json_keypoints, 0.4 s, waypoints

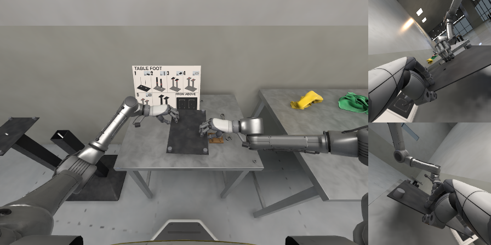R 551 -99 840, 11 57 -82, 16 80 58, 17, tips 14 25 134, 24 58 134, 7 60 134, -11 55 130. L 648 56 840, 7 -57 -82, -10 81 -57, 18, tips 15 -27 134, 24 -59 134, 7 -63 134, -11 -60 131. Base. Head 0 48. Camera 136 -1 1402, 67 0 -75, 0 -100 0
{"right": {"points": [537.3, -167.5, 938.3, 548.0, -114.4, 829.6, 554.1, -84.5, 851.2], "thumb": [14.4, 25.3, 134.1], "index": [24.1, 57.6, 134.0], "middle": [6.7, 60.1, 133.6], "ring": [-11.1, 55.4, 130.4]}, "left": {"points": [639.7, 124.1, 937.8, 646.1, 71.2, 828.7, 649.9, 40.3, 850.5], "thumb": [14.6, -26.9, 134.4], "index": [24.1, -59.4, 133.7], "middle": [6.6, -62.7, 134.0], "ring": [-11.4, -60.0, 131.1]}, "base": [0.0, 0.0, 0.000], "head": [0.001, 0.837]}

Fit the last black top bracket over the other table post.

{"right": {"points": [538.2, -165.9, 942.2, 550.1, -108.0, 837.1, 553.6, -89.1, 850.4], "thumb": [16.4, 45.7, 128.9], "index": [24.1, 53.6, 133.0], "middle": [6.6, 59.4, 133.5], "ring": [-11.1, 55.9, 130.6]}, "left": {"points": [638.5, 121.4, 941.2, 645.6, 62.8, 836.0, 647.9, 43.8, 849.4], "thumb": [16.0, -46.6, 129.7], "index": [23.4, -56.5, 132.7], "middle": [6.6, -62.9, 134.0], "ring": [-11.4, -59.4, 131.1]}, "base": [0.0, 3.6, 0.000], "head": [-0.001, 0.836]}
